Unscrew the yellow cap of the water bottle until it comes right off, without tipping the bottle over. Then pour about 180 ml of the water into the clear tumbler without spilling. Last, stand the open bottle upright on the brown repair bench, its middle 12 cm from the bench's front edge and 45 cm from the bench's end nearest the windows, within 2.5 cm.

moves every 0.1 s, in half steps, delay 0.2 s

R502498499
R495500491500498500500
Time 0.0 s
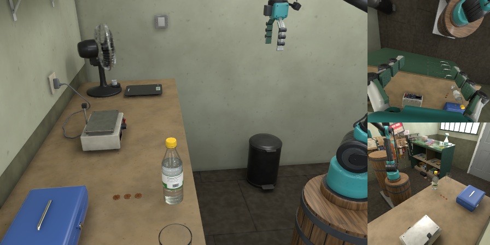C527 R581570548500600500510500401116

R485502479500492500490
R467504461500484500500
R451508442501478502472
R438512426499474503500
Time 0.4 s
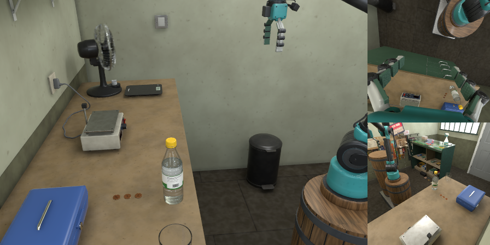C527 R579571545500600500514500401116

R428514415498472501460
R425514413498472501500
R424514411499474503473
R424516411497476504500
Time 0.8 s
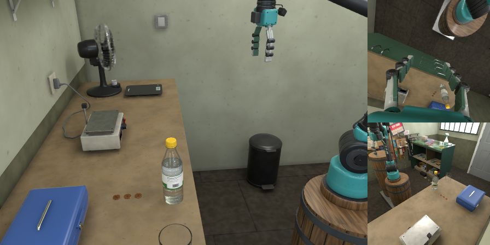C527 R564574529500600501533501406073

R424516411497478504489
R423516413497482504500
R423518413496484504500
R422518412496486504500
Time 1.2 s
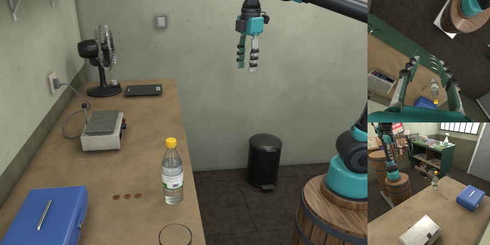C527 R548578510499600501549501413050

R424520411496490504500
R424520411496492504500
R425520413496494504500
R423520413497494504500
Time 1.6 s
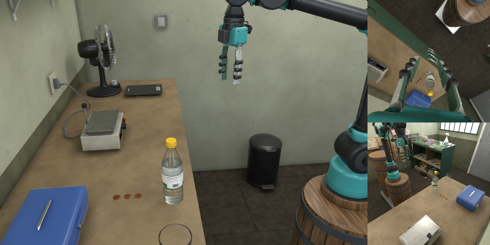C527 R531582491496600499556501417050

R423522413496496504500
R423526413496498504500
R425526414496500504500
R425528414496500504500
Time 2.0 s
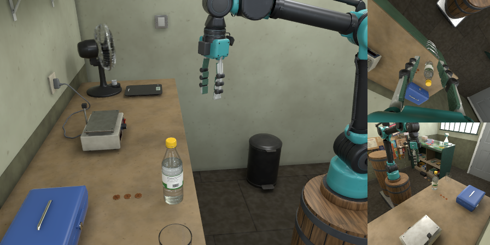C527 R515588473494600497559501419050

R426530416496500504500
R429534422
R437534429496498502500
R451530442496496502500
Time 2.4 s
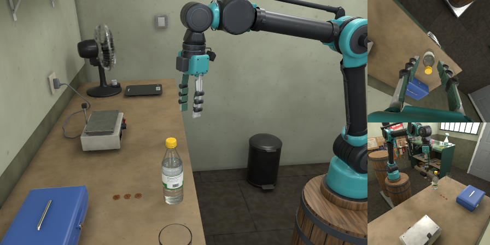C527 R499594454492600495559501419050

R465522462
R483512479
R495504494
hold
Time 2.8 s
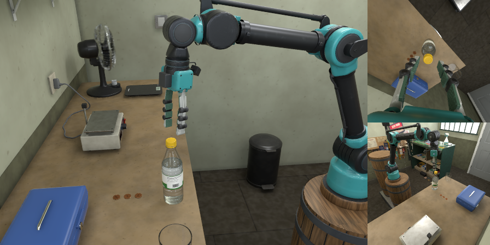C527 R489601443492600494561500421050

hold
R503496501
hold
hold
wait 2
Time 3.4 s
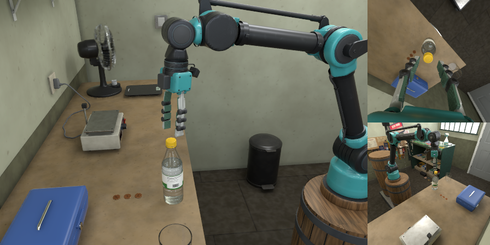C527 R488601443492599493561500420050

R503496501
R505494502
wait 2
R500498500
R497508499500498500500
R497520499
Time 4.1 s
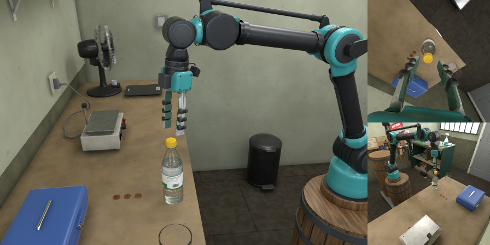C527 R489601443492599493561500420050

R497526499
R499526498
R499526498
R499520498
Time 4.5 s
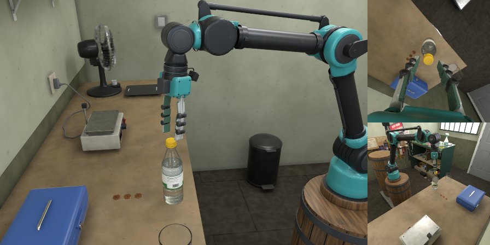C527 R488605443492599493561500421050

R500510500
hold
hold
R503496501500500500460
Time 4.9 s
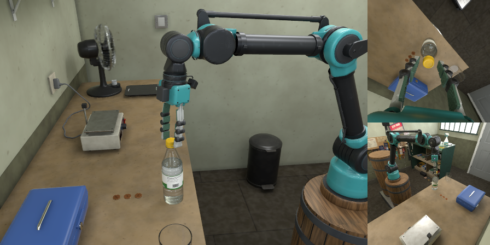C527 R487610443492599493561500421050

R503498501500500500460
R503498501500500500460
R502496499501500502460
R502496499501500502463
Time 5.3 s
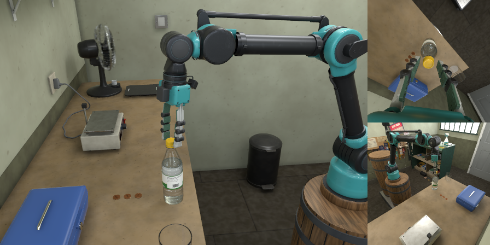C527 R487610443492599493561500421042

R503496501500500500500
hold
hold
hold
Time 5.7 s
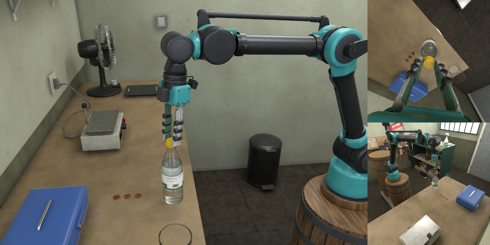C527 R487610443492599494561500421030

hold
R514486502
R525476505500506500500
R515464512498524505500
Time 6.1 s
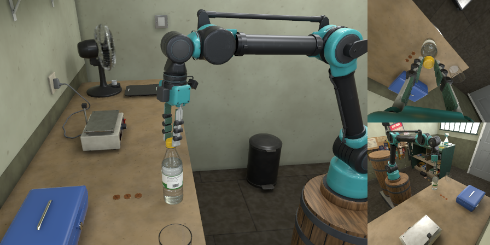C527 R487610443492599494561500421030

R494458519498544510500
R474466520496554515500
R462478517494558519500
R454484516492558520500
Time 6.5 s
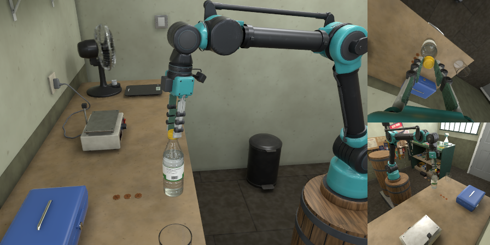C527 R488603446486599495542502409030

R452486515490558521500
R448492513488558522500
R446494514486556521500
R445496514484556522500
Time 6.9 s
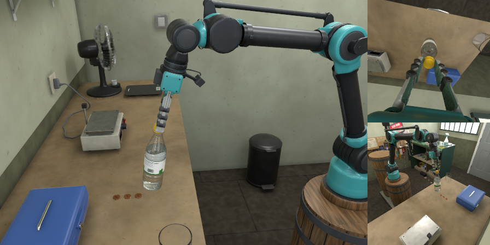C527 R478601449471596499500498400030

R445498514482556522500
R442500514479554522500
R437502514479554520500
R436504515477552521500
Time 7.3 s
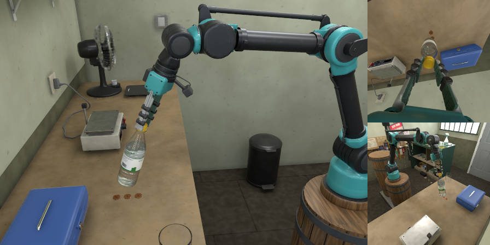C527 R465602452458591502460483410030

R436506515473552522500
R434508515471552522500
R431510515471550522500
R428512514468548521500
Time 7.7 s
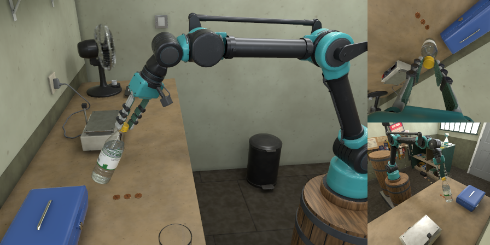C527 R451604455447585505433461437030

R426512513466546522500
R420516515464546522500
R418518515462546522500
R413520515461542520500
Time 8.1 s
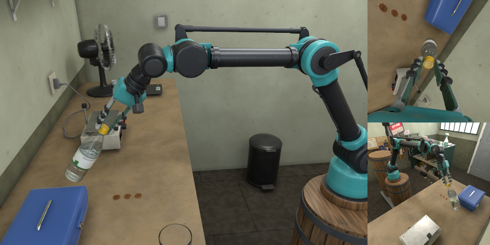C527 R435608458438578506423441475030

R409520515462538519500
R406520514466532517500
R411520509474524515500
R427518506485514510500
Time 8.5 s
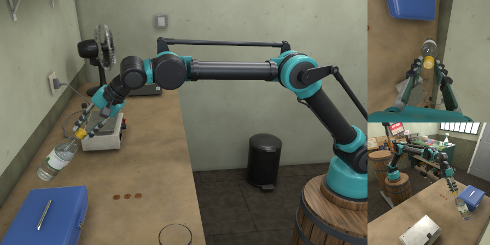C527 R415613461431572505429431517030

R443514502495506507500
R458514501
R470516499500500504500
R479514499
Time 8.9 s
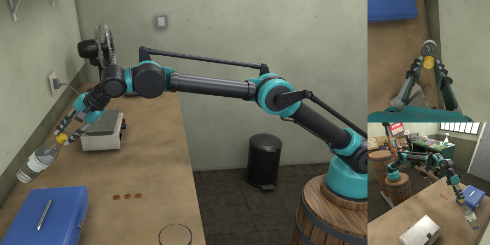C527 R400618462429570505434431530030

R483510497
R483508497500500504500
R486508498
hold
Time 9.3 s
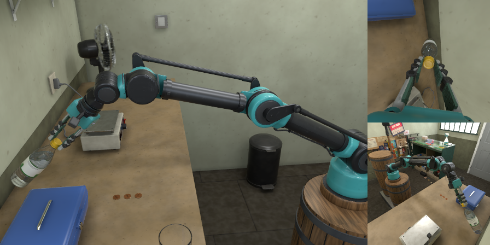C527 R395623462429570505434431530030

R491502500
hold
hold
R487506500
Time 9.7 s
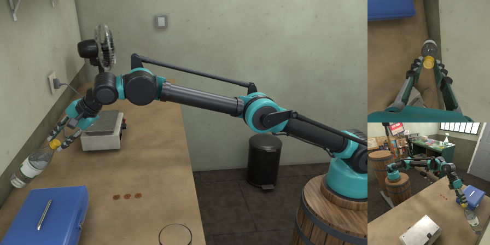C527 R395623462429570505434431530030

R484510499
R482514500
R482516500
hold
